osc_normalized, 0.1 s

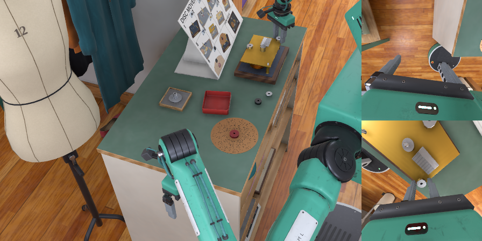R 512 -405 88, -1 0 -100, 92 -40 -1, 31. L 348 488 224, 0 0 -100, 0 -100 0, 110. Base. Camera -75 965 1209, 44 -52 -73, -82 -57 -9

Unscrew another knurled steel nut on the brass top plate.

[-0.001, 0.004, -0.006, -0.001, 0.000, -0.010, 0.99, 0.000, 0.000, 0.000, 0.000, 0.000, 0.000, -1.00, 0.000, 0.000, 0.000]
